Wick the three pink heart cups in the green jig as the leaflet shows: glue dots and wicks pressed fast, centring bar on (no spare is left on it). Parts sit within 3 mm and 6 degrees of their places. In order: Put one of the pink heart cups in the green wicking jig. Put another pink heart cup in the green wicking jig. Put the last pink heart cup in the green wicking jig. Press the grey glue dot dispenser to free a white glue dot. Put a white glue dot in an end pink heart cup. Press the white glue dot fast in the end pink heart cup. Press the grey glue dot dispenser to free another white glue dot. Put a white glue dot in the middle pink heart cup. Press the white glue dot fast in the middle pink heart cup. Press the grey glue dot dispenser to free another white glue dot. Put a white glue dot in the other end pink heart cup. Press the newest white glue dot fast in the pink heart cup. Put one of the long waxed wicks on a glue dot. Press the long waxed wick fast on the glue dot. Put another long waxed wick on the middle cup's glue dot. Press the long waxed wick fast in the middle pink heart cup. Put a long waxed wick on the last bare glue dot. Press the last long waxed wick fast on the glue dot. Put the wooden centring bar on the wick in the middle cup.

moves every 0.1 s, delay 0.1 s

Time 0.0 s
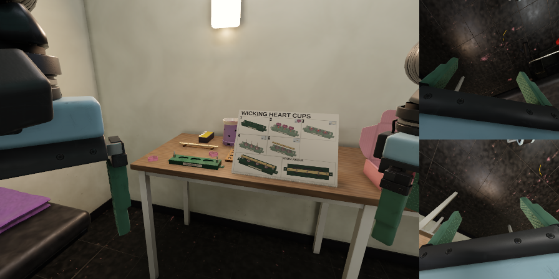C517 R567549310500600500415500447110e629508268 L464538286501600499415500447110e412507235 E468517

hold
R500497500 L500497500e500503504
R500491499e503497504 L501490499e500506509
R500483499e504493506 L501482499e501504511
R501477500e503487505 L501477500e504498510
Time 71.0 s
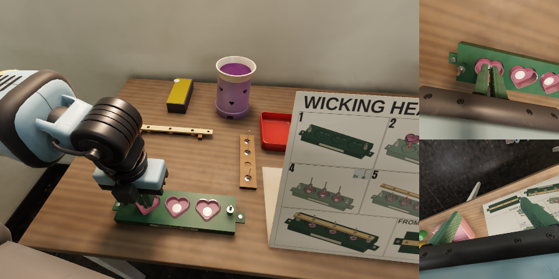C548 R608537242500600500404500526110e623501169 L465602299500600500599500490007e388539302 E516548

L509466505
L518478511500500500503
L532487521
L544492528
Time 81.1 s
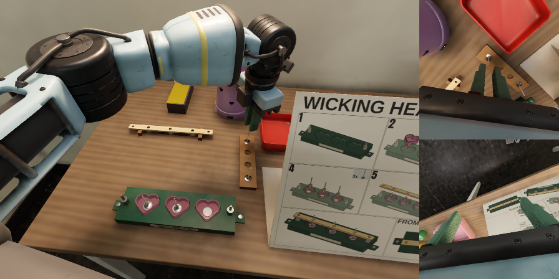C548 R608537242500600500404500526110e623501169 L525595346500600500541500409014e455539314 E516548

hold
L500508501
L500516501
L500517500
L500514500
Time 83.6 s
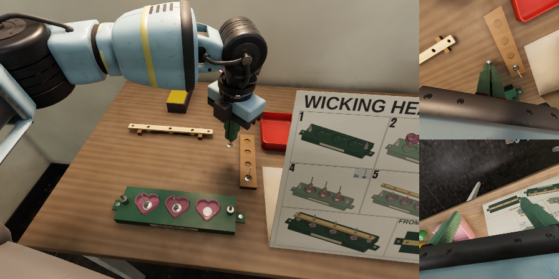C548 R608537242500600500404500526110e623501169 L509591331500600501573500432001e436535316 E516548

L475501447499467500500
L480503446499469500500
L486506447499474500500e492496498
L492508452499479500500
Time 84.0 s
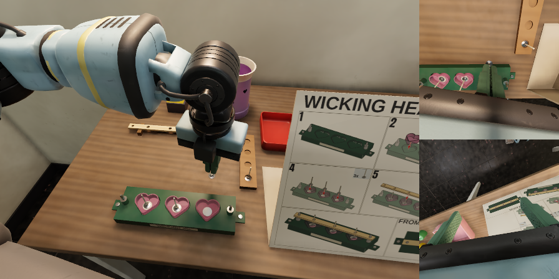C548 R608537243500600501404500526110e623501169 L499593305500600501597500476001e422534315 E516548

L496510465499486500500
L498510481499493500500
L500506492499497500500
L500504497
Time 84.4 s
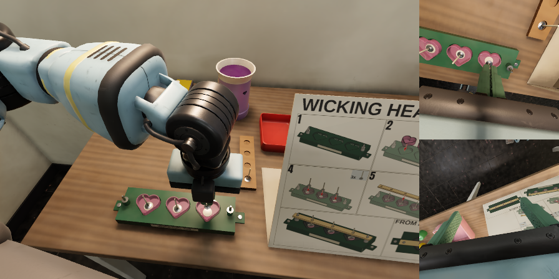C548 R608538243500600500404500526110e623502170 L498597295500600501600500490001e424536316 E516548

hold
hold
hold
L500505500
L500510500
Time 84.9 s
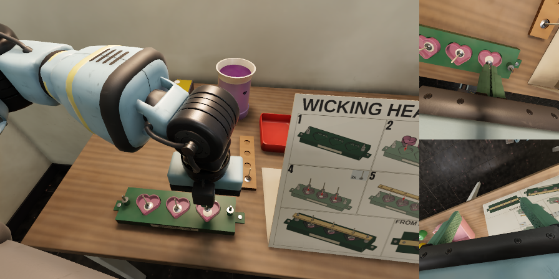C548 R608538243500600500404500526110e623502170 L498598295500600500600500490001e424537316 E516548

L500511500
L500509500
L500506500
L500503500
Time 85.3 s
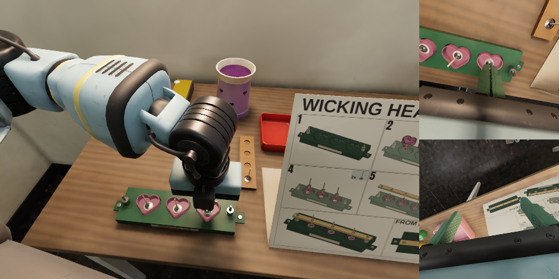C548 R608538243500600500404500526110e623502170 L498602295500600500600500490001e424539316 E516548

hold
hold
hold
L500500500500500500510
L500500500500500500507
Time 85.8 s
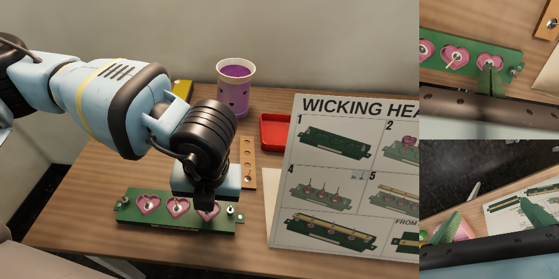C548 R608538243500600500404500526110e623502170 L498603295500600500600500490001e424539316 E516548

hold
hold
L501502501
L501504503
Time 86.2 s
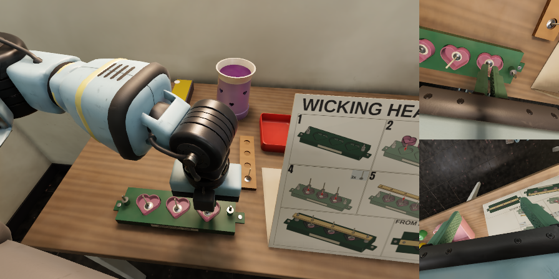C548 R608538243500600500404500526110e623502170 L498603295500600500600500490007e424539316 E516548

L500507504
L500509502
L500510500
L500509500
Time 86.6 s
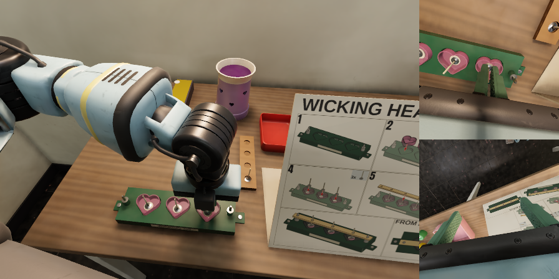C548 R608538243500600500404500526110e623502170 L498606296500600500600500490007e424542316 E516548

L500507500
L500506500
L500504500
L500503500
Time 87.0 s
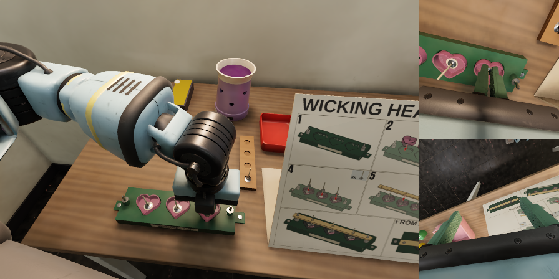C548 R608538243500600501404500526110e623502170 L498609296500600500600500490007e424543316 E516548

hold
hold
L500493500
L500482500
L500468500
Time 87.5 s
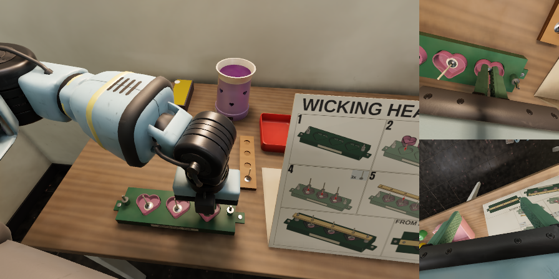C548 R608538243500600500404500526110e623502170 L498608296500600500600500490007e424543316 E516548

L500461501500501500500e497476499
L498466509500505500500e494479498
L496477521500510500507e491486497
L492487536500520501500e487495497
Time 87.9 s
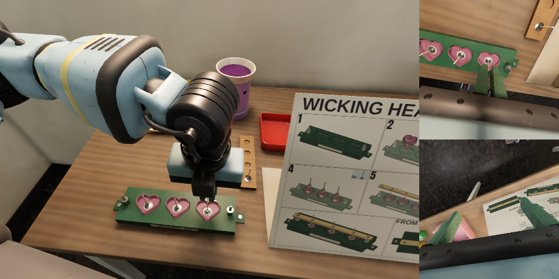C548 R608538243500600500404500526110e623501170 L497592299500600500599500485008e421532315 E516548

L490493548500529501506
L489497551500535500500
L489499551500538500506
L489500549501539501500
